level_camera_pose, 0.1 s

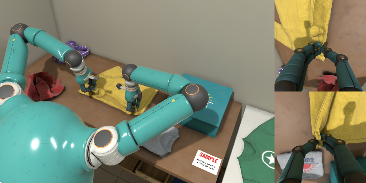R -16 860 817, 5 100 9, 48 -10 87, 0, tips 0 -9 146, 12 4 148, -12 5 147. L -232 829 927, 15 95 28, -46 31 -83, 0, tips 0 7 146, 12 -5 147, -12 -3 148. Base. Camera 897, 0 68 74, 100 0 0
R496715454505600509548490587000t500500500i500500500m500500500 L442707482515595528454531417000t500500500i500500500m500500500 B500500500

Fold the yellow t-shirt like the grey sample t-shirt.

R496714454t500519490i500484492m500486493 L441704481513596524453527416000t500481490i500515493m500516492
